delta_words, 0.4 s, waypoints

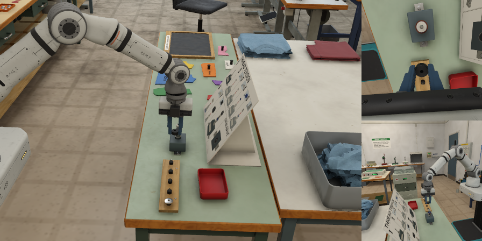R 3 758 1226, 0 100 0, 100 0 -7, 23. Base. Camera 877, 2 50 86, 100 -3 0

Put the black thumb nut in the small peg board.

R left 5 down 28 near 32 cw 17 close 23 B500500500
